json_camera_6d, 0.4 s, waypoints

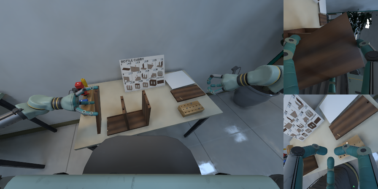R 422 -55 595, -35 8 93, 48 87 10, 19, tips 0 -18 133, 15 9 132, -16 9 132. L -245 36 513, 95 -5 32, 6 -95 -31, 142, tips 0 73 148, 77 -39 143, -73 -37 145. Base. Head 0 49. Camera 691, 0 -66 -75
{"right": {"position": [0.422, -0.055, 0.595], "rotation": [0.805, -0.486, 0.341, 0.481, 0.870, 0.104], "gripper": 0.019, "thumb": [0.000, -0.018, 0.133], "index": [0.015, 0.009, 0.132], "middle": [-0.016, 0.009, 0.132]}, "left": {"position": [-0.245, 0.036, 0.513], "rotation": [-0.319, -0.311, 0.895, 0.058, -0.949, -0.309], "gripper": 0.142, "thumb": [0.000, 0.073, 0.148], "index": [0.077, -0.039, 0.143], "middle": [-0.073, -0.037, 0.145]}, "base": [0.000, 0.000, 0.000], "head": [0.001, 0.852]}

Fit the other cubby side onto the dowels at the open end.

{"right": {"position": [0.423, -0.055, 0.595], "rotation": [0.805, -0.485, 0.342, 0.481, 0.871, 0.104], "gripper": 0.020, "thumb": [0.000, -0.018, 0.132], "index": [0.015, 0.009, 0.133], "middle": [-0.016, 0.009, 0.132]}, "left": {"position": [-0.251, 0.072, 0.526], "rotation": [-0.255, -0.618, 0.744, 0.020, -0.772, -0.635], "gripper": 0.130, "thumb": [0.002, 0.068, 0.149], "index": [0.020, -0.025, 0.149], "middle": [-0.024, -0.030, 0.150]}, "base": [0.000, 0.000, 0.001], "head": [0.002, 0.851]}
